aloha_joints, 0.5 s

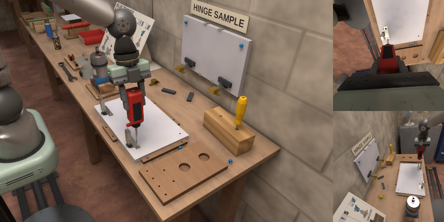R joints 52 1 27 121 -14 54 -102, 368 -209 200, -1 -21 -98, 100 -10 1, 42. Torso joints 450. Camera 90 -778 624, 46 67 -58, 83 -56 1
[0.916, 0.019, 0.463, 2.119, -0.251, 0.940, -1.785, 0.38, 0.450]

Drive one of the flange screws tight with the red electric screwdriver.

[0.919, 0.029, 0.461, 2.121, -0.233, 0.935, -1.800, 0.29, 0.449]
